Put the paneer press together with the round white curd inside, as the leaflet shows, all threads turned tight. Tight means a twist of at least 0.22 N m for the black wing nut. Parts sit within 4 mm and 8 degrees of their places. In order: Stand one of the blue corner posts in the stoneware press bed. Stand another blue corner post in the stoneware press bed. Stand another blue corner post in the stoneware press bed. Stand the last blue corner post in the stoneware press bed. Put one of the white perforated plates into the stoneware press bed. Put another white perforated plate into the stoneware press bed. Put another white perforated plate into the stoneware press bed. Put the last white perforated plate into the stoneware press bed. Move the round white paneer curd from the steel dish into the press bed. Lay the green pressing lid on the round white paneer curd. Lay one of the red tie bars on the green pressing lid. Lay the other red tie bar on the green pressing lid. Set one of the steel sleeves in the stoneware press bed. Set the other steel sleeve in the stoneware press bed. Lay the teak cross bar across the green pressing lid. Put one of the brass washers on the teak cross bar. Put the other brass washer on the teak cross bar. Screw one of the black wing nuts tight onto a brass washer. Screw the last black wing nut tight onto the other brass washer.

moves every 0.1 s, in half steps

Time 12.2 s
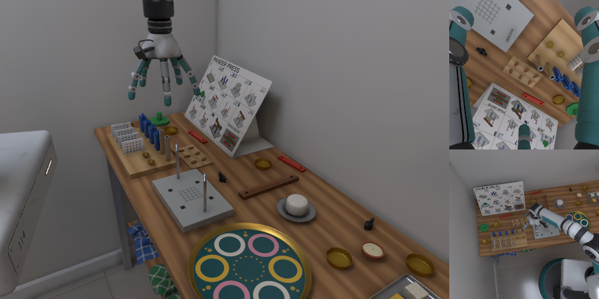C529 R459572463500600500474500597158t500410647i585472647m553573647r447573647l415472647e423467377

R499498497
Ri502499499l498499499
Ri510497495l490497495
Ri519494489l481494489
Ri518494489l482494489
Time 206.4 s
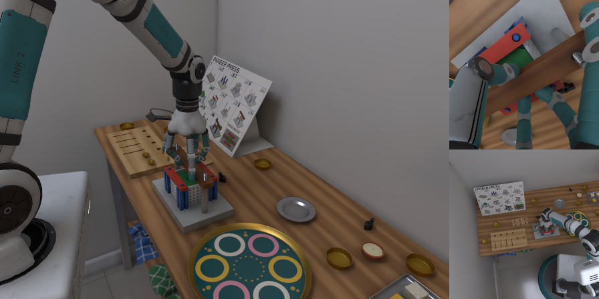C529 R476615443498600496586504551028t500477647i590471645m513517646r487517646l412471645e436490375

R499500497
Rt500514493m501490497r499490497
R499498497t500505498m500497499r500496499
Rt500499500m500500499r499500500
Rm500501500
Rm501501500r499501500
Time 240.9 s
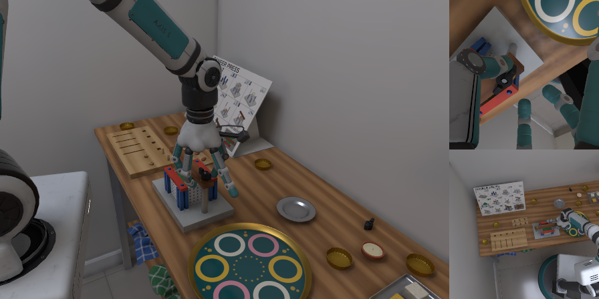C529 R487608413500600500410500457050t500465647i609465632m519526646r481526646l388463629e431483355

R506500507t500502499
R513502516
R512504524t500502499
R505504526
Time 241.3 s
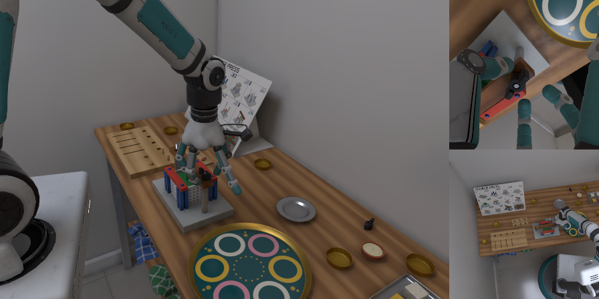C529 R489609418500600500410500457049t500468646i609465632m519526646r481526646l388463629e433484358

R501500515
hold
hold
R499498497
Rt500501500m499499500r500499500
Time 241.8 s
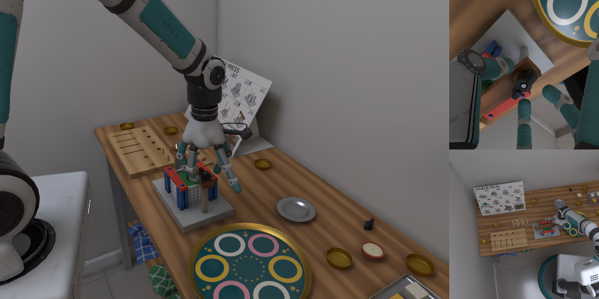C529 R489609419500600500410500457048t500468646i609465632m519526646r481526646l388463629e434485359

R499500497500498500500t500504500m497496500r502497500
R499500497500496500500t500504500
R499500497500494500500t500504500m497496500r502497500
R499498497500494500500t500504500m497496500r502497500
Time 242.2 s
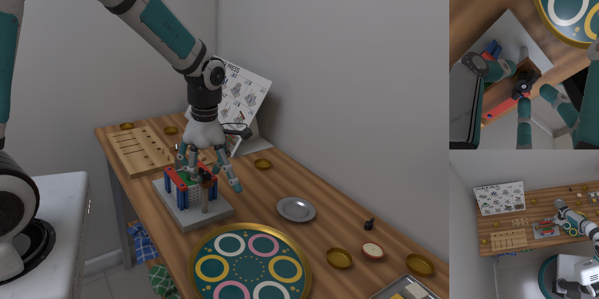C529 R489609419500600500411500455041t500472646i609465632m516522647r483524646l388463629e434485360

R499498497500494500500t500504500m497496500r502497500
R499500497500494500500t500504500m497496500r502497500
R499500497500494500500t500504500m497496500r502497500
Rt500504500m497496500r502497500
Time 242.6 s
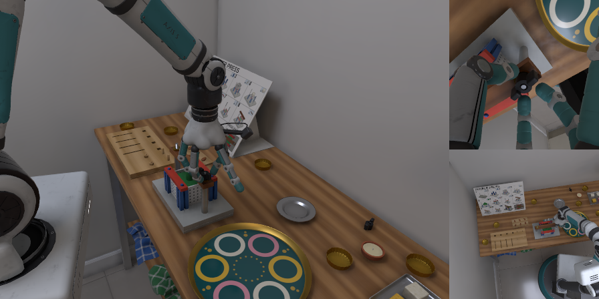C529 R489610419500600500413500451031t500477646i609465632m513518647r485520646l388463629e434485360

R499500497501498498500t500504500m497496500r502496500
Rt500504500m497496500r502496500
Rt500504500m497496500r503496500
R498500499t500504500m496496500r503497500
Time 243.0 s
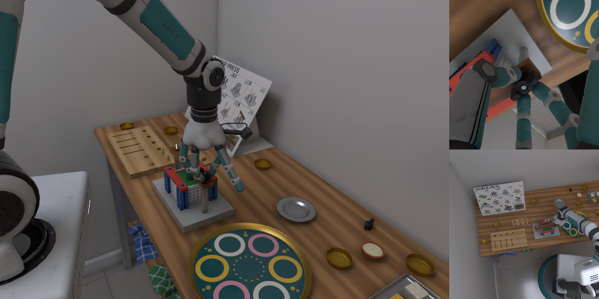C529 R489610419501600500413500450021t500482646i609465632m510513647r488516646l388463629e434485360

Rt500504500m496495499r503496500
R499500497500506500500t500499500m499499499r503496500
R499500497500544500500t500499500r503496500
R499500497500584500500r502498500
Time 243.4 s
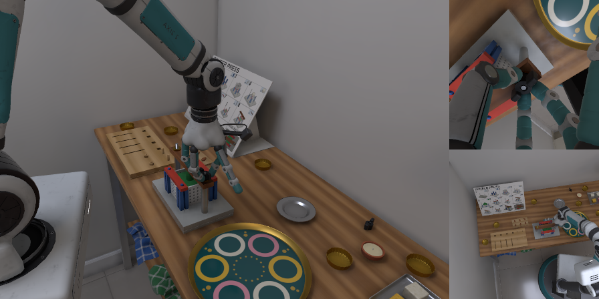C529 R489610419500600500411500455017t500482647i609465632m509512647r490513647l388463629e434485360

R500498500502602501500t500509496i502499498m494493496r504494496l502501502
R501498498502604501500t500517491i499500500m490487492r506488492l505502504
R501498498500606500500t500522487i496501503m487483488r509483488l506502505
R501498498500606500500t500521487i495502504l506502505
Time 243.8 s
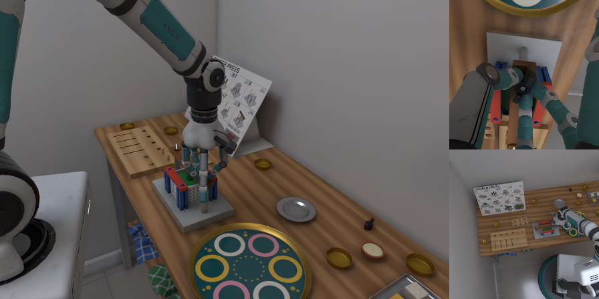C529 R489610419500600500404500528014t500484646i607465634m508511647r493513646l391465632e434485360

R501498498500606500500i496501503l506502505
R501498498500606500500i498500501l506502505
R499498497500606500500i499500500l506502504
R499498497500604500500l506502504
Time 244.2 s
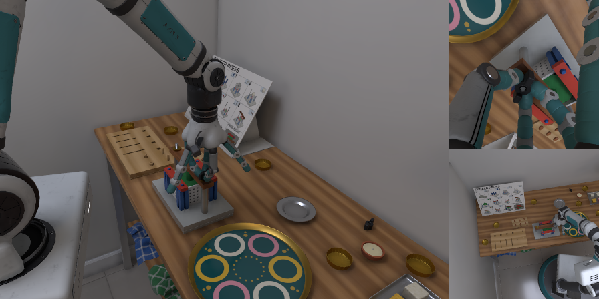C529 R489610419500600500453500588013t500485646i599468641m508511647r493513646l397467637e434485360

R499498497500604500500l507502504
R500498496500606500500l507502504
R500498496500606500500t500514491i504499498m490488491r505488492l507502504
R500498496500606500500t500516491m488487490r505486492l507502503
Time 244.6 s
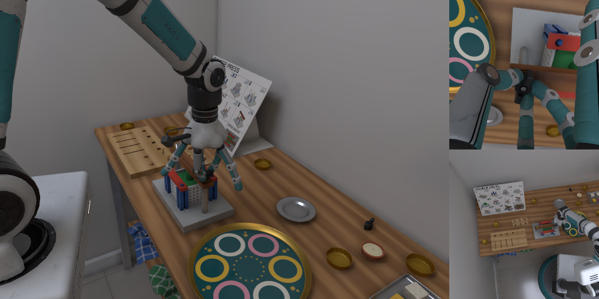C529 R490610419500600500539500592014t500485646i596469643m509510647r494514646l406469643e435485360

R497498497500606500500t500518489m486486488r505484490l505502503
R497496497500604500500t500520488m485484487r506483490
R497498497500588500500i499500500
R497498497500568500500t500520487r504482489
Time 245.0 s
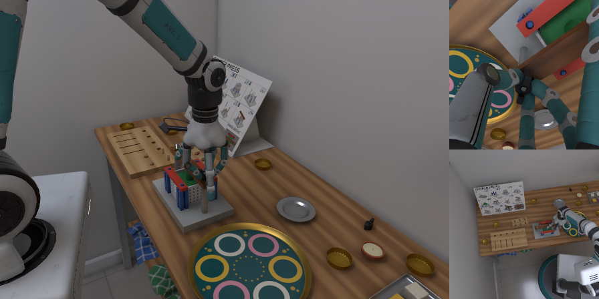C529 R490610419500600500591500542014t500485646i599468641m511509647r496515646l411471645e435485360

R497496497500538500500i498501501m483486487r502481490
Ri496501502r501479490
hold
Rt501520487i496501502m482486486r499479490
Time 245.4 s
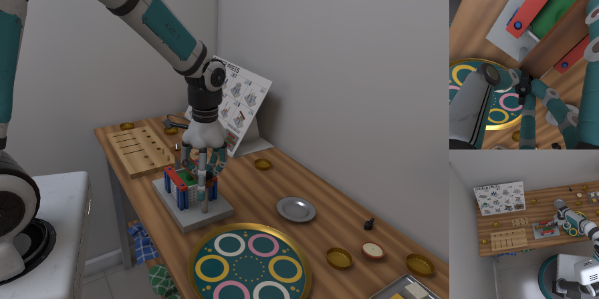C529 R490610419500600500596500527014t500485646i595469643m511509647r497515646l411471645e435485360

R498498495501506498500t501520487i496501502
R498498495501524498500
R498496495500542500500t501520487i497501501m482487486r498478490
R498496495500544500500
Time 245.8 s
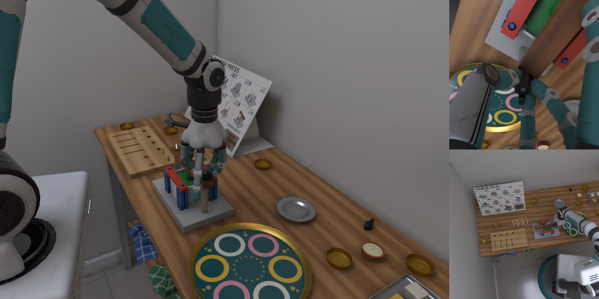C529 R490610419500600500599500511014t500485646i591470644m510509647r496515646l411471645e434485360

R498498495500536500500t501520487i498501501m481487486
R498496495500520500500t501520487r498478490
Rt501520487m482487487r497478490
Rt502520487
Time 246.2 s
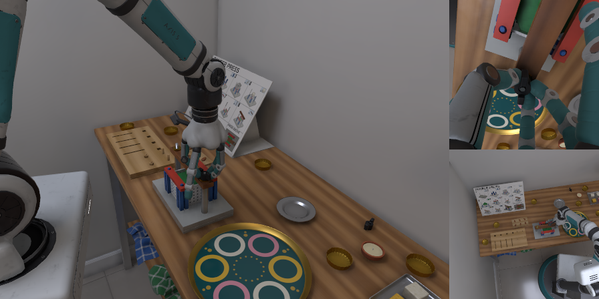C529 R490610419500600500600500495014t500485646i589471645m509509646r496515646l411471645e434485360

R498498495500502500500t502520487r497477490
R498498495500506500500t502520487
R498496495500532500500t502520487r496477490
R498496495500556500500t502520487
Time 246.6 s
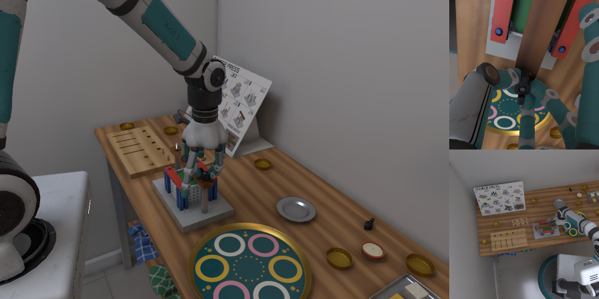C529 R490610419500600500598500480014t500484646i589471645m509509646r496515646l411471645e434485360

R497498497500558500500t502521487
R497498497500546500500t502521487m482488487r495477490
R497496497500526500500t502521487
Rt502521486r494476489
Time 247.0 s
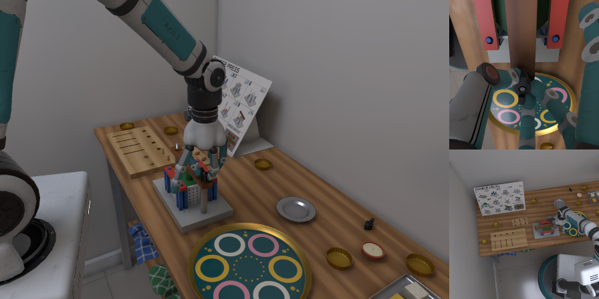C529 R489610419500600500590500456014t500484646i589471645m509509646r497515646l411471645e435485360

Rt503521486r493476490
Rt503521486r492476490
R501496498501506498500t503521486
Rt503521486
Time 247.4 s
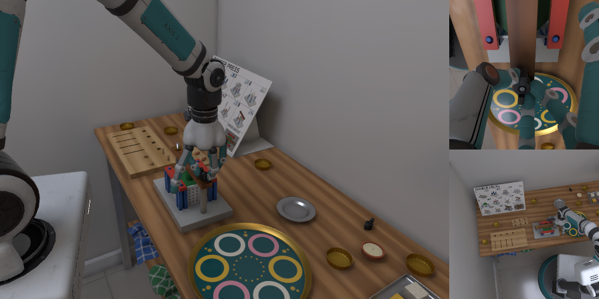C529 R489610419500600500590500456013t500484646i589471645m509509646r496514646l411471645e434485360

Rt503521486r491476490
Rt503521486m482489488
Rt503521486
Rt503522486
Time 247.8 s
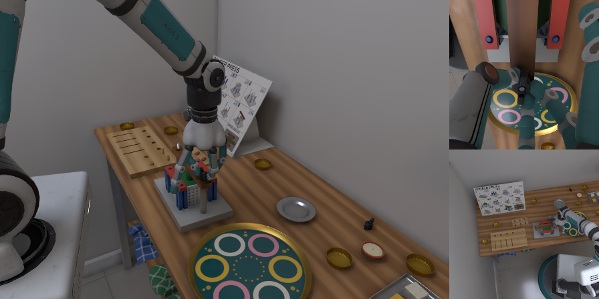C529 R489610419500600500590500456013t500484646i589471645m509509646r496514646l411471645e434485360

Rt503522486
Rt503522486m482489487
Rt503522486
Rt502518489m488489490r494481492
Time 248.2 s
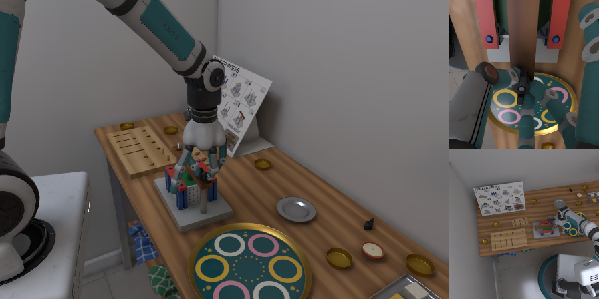C529 R489610419500600500590500455013t500484646i589471645m509509646r496514646l411471645e434485360

Rt501507497m494496497r500494498
Rt500499500m500501500r500501500
Rm500501500
R500496500m500501500r498500500
Rt500500499m499501499r497500500
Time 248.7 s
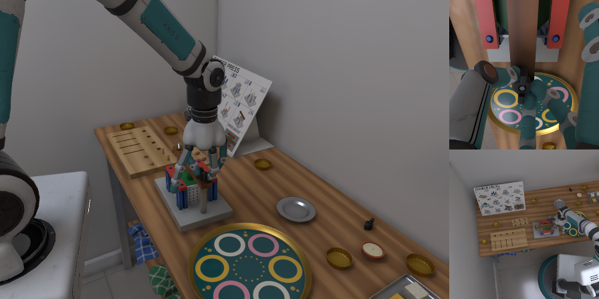C529 R489610419500600500589500454018t500482647i589471645m511510647r497516646l411471645e434485360

Rt500498499m500503499r496501500
R501494498t500493499i507498496m503508499r492504500l493498496
R499490497t500489499i513496492m505510500r488508500l487496492
R499478497t500486500i518494488m507512501r485512501l484494490
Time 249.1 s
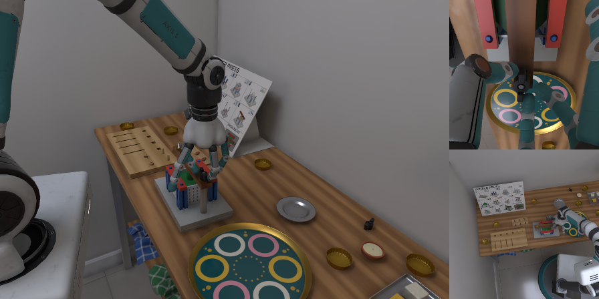C529 R490609419500600500589500454033t500473646i597469641m514518646r491522645l403469641e434485360

R501464496t500487500i515495490m507511501r483513500l487496491
R528448489500494500500t500490501i512496491m507511501r483512500l489496492
R562442483500488500500t500491500m507510500r492507500l492497493
R594466478500482500500t500491500m507510500r496506501l494498495
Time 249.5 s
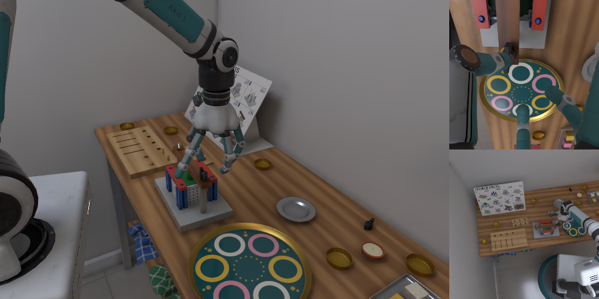C529 R496599418500600500591500458062t500461646i611464631m521529647r474533646l390464631e433484357

R613502475500478500500t500490500i502499498m507510500r498505501
R622528474500478500500t500489500m507510500r496507501l497499497
R622536474500478500500t500489500m507510500r494509500l498500498
R618540473500478500500t500489500m507510500r493510500l499500499
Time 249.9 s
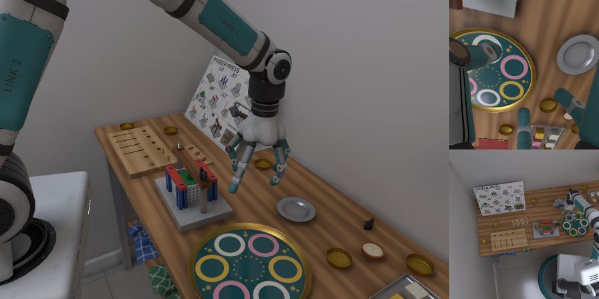C529 R522603413499600500596501473085t500448646i612463630m529540647r471540647l388464630e449490363

R618544473501478498500t500489500m507510500r493510500l498499498
R616546472499478497500t500489500m507510500r493510500
R615548474499480497500t500489500m507510500r493509500l498499498
R615548474501480498500t500489500m507510500r493509500
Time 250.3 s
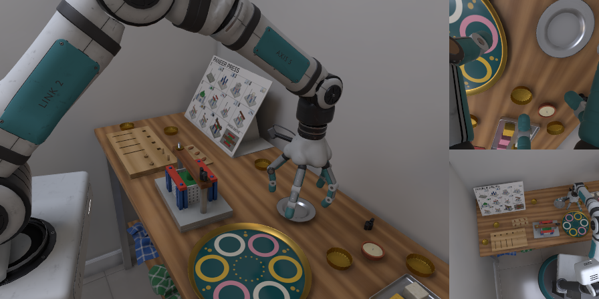C529 R551615407499600500600501491117t500433647i612463629m538553647r461553647l387463629e468503367

R615550474501478498500t500492500m506507500r495507500
R614550476501478496500t500496500
R613550475501480496500
R601546477501482498500
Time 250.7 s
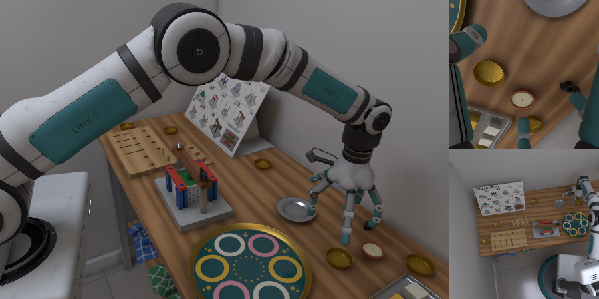C529 R576625402499600500600501507129t500427647i612463629m543558647r457558647l387463629e486522368

R587540480499484497500
R577534485499488497500
R561528487501490498500
R541520488501492498500
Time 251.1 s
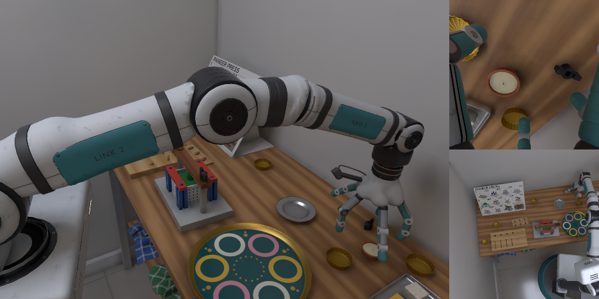C529 R591633399499600500599501516129t500427647i612463629m543558647r457558647l387463629e497544368

R520508493
hold
hold
hold
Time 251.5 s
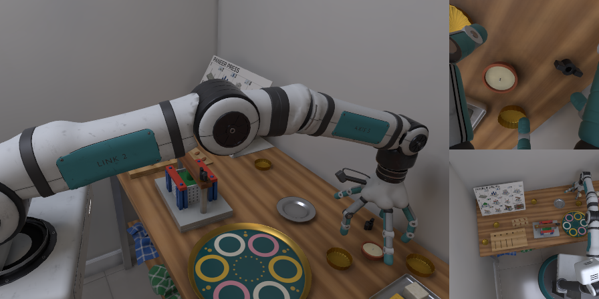C529 R593634399500600500599500517129t500427647i612463629m543558647r457559647l387463629e498549367

Rt500504502m500501499r500500501
Rt500491498r495507498
Rt500488497
Rt500488497r495507498
Rt500488496r495507498
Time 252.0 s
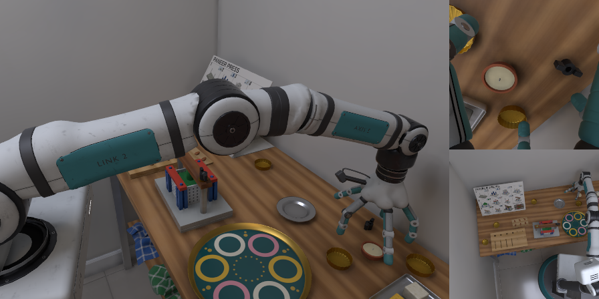C529 R593634399500600500599500517143t500416644i612463629m543559646r452565645l387463629e498549368

Rt500488495r495507497
Rt500488495r495507497
Rt500490495r495507497
Rr495507497
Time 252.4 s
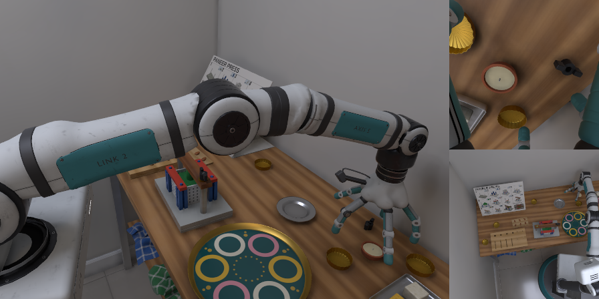C529 R593634399500600500599500517158t500402638i612463629m543559646r446574642l387463629e498549368

Rt500495498r495506497
Rt500496498r495506496
Rt500496498r496506496
R496500499t500496498r496506496
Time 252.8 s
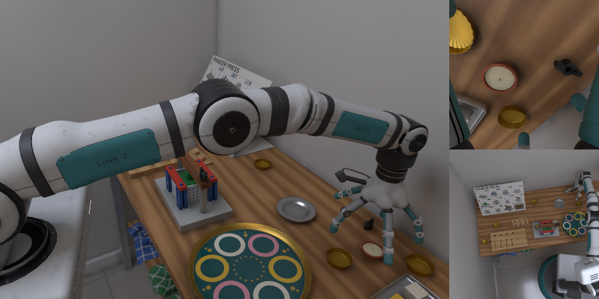C529 R593634399500600500599500517158t500397636i612463629m543559646r441581638l387463629e498549368

R496520499t500495498
R496540500t500495497r498503498
R496546500t500495497r499502499
R496536499t500495497r499502499
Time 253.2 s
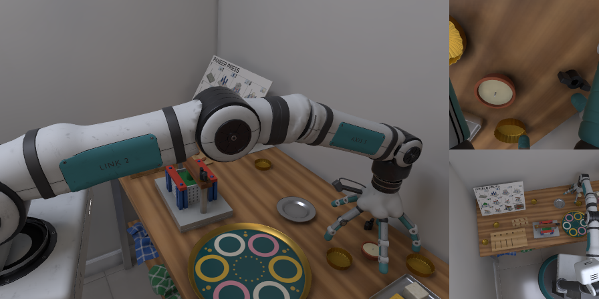C529 R592642400500600500599500517158t500391633i612463629m543559646r439584636l387463629e498552368

R492518499t500493496
R485504499t500493496r498502499
R480498503t500494496
R477498504r498502499
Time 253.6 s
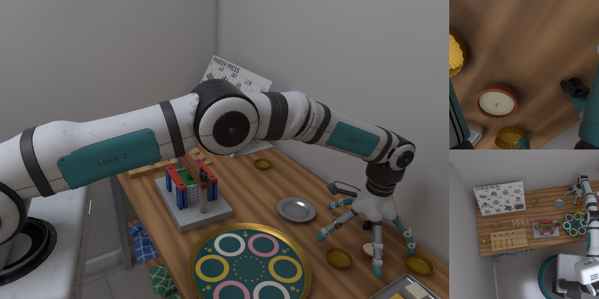C529 R589644400500600500599500517158t500382628i612463629m543559646r437586635l387463629e498549368

R474498505t500498499r499502499
R475496503r499502499
R478496502r499502499
R485498501
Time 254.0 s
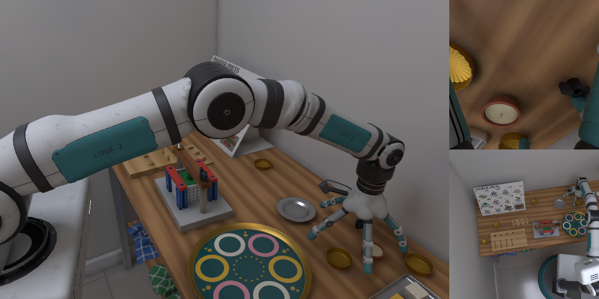C529 R585643401500600500599500517158t500381627i612463629m543559646r436588634l387463629e496543369

R492498499r499502499
Rr498502499
hold
Rr498502499
Rr498503498
R494498498r498503498
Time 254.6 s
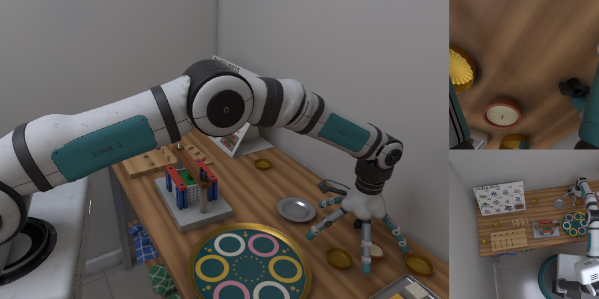C529 R584643401500600500599500517158t500381627i612463629m543559646r433592632l387463629e495542369

R487498499r498503497
R480498501
R475496503
R474496505
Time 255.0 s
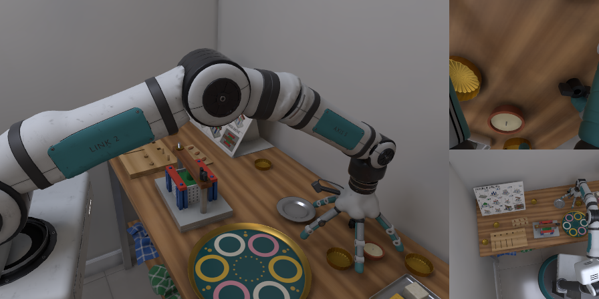C529 R581643402500600500599500517158t500381627i612463629m543559646r432594630l387463629e494538369

R476496506
R480498503
R485498501
hold
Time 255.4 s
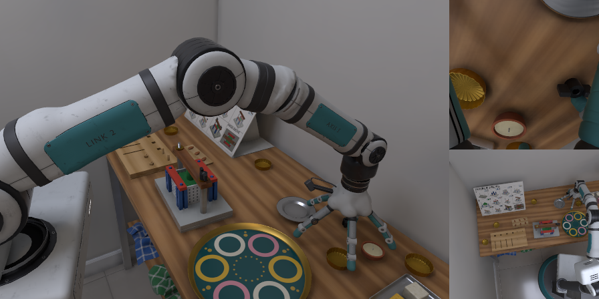C529 R576643403500600500599500517158t500381627i612463629m543559646r432594630l387463629e492534370

hold
hold
R499496497t500532519m497496500r518476516
R499492497t500536519m495493500r520473516
R499486497t500534515m494491501r519474514
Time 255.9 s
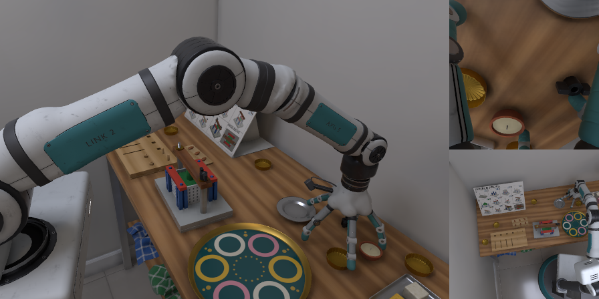C529 R577643403500600500599500517150t500410644i612463629m540555646r447573644l387463629e492534370

R499480497t500517505m493491501r505493505
R499474497t500508501m493491500
R499468497502502501500t500505500m493491500
R500466500502508501500t500504500m494491500
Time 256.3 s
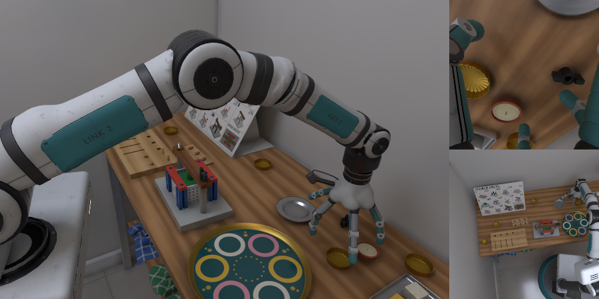C529 R577637403500600500599500516130t500424647i612463629m532545647r449571647l387463629e491531369

R502468505500518500500t500506500m493491500
R508474514500526500500t500508500m493490500
R512480520500530500500t500510500m493490500
R515488523500532500500t500510500m493490500
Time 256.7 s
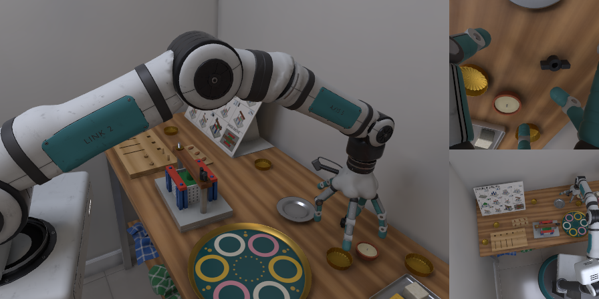C529 R579632407500600500600500496115t500433647i612463629m524534647r449571647l387463629e490532370

R516494525500534500500t500508500m494491500
R516496525500534500500t500507500m497495500
R514498525500534500500t500506500m497496500
R515500523501532498500t500507500
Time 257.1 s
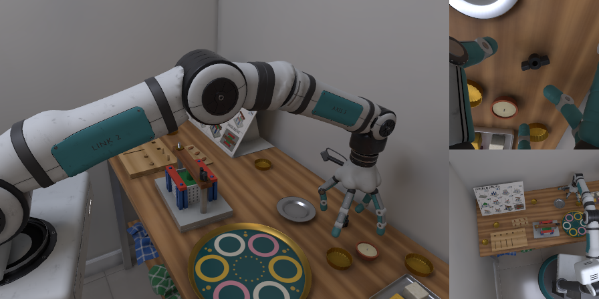C529 R582632413500600500595500470103t500442647i612463629m520527647r449571647l387463629e492539373

R515504521503530499500t500507500
R511508517502524501500t500508500
R505510510500518500500t500509500
R500506504500510500500t500511500
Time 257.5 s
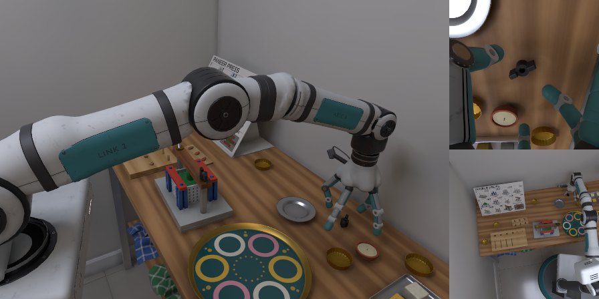C529 R585634416500600500589500455096t500452647i612463629m519526647r449571647l387463629e494547375

R500502500501504498500t500511500
R499502497t500512500
Rt500503499r500499500
Rt500504498i499501501m498497498r504495501l501500501
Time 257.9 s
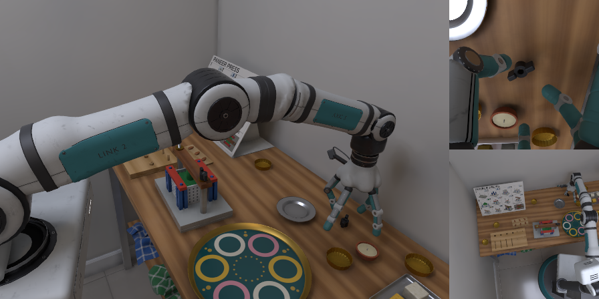C529 R585635417500600500589500454088t500463647i612463629m518525647r449571647l387463629e494547375

Rt500502500i501500500m500501500r501499500l500501500
Rt500504501m500499500r502498500l500501500
R497502497500506500500t500503501m498498501r502497500l500500499
R495508496500512500500t500505500m497496500r502497499
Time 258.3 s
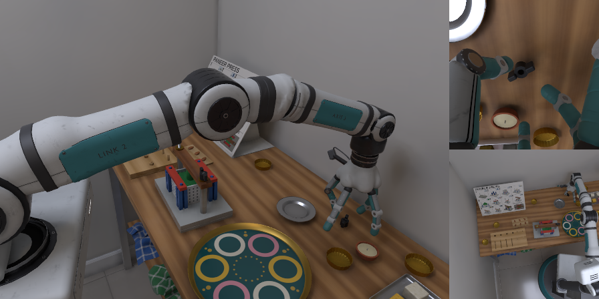C529 R585635417500600500587500451081t500467647i612464630m517524647r452566647l390465632e494547375

R493514497500514500500t500506500m497496500r502497500
R493516497500514500500t500505500m497495500r502497500
R494516498500512500500t500505500m497496500r502496500
R497516497500508500500t500506500m497496500r502497500
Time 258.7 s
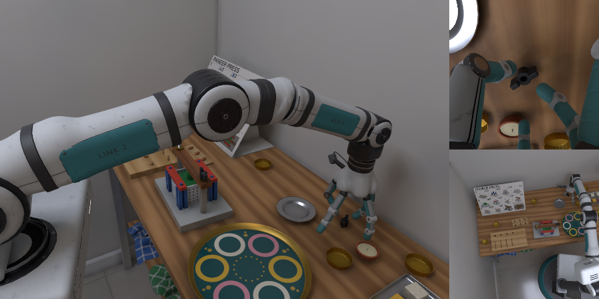C529 R584639416500600500582500443069t500473647i612464630m514519647r454562647l391465633e494548376

R497514497m497495500r502497500
R497512497t500505500m497496500r502497500
R499508497t500506500m497495500r503497500
R499506497t500506500m496495500r503497500
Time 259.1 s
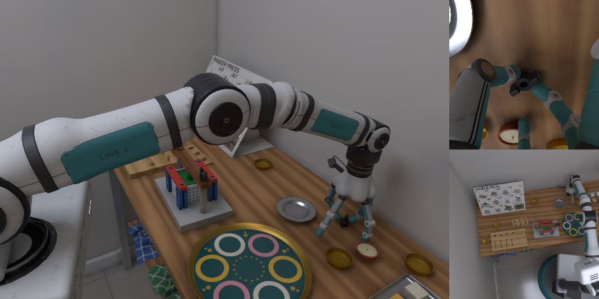C529 R584642416500600500582500443059t500479647i612464630m511515647r457560647l391465633e495549376

R499506497t500506500m496495500r503497500
R497504497t500506500m496495500r502496500
R496502499t500501500m499499499r502496500
R498502499r502496500
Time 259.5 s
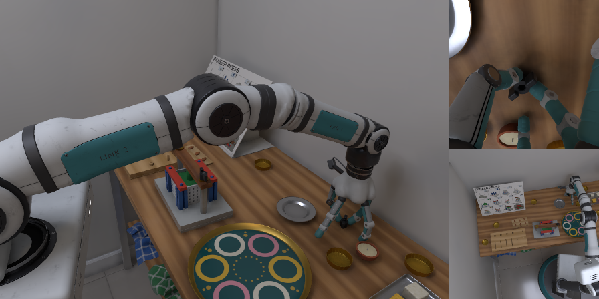C529 R584643416500600500582500443050t500484648i612464630m508512648r460555647l391465633e495550376

Rt500499499r503496500
R499500497
Rr503496500
R497498497r503496500
hold
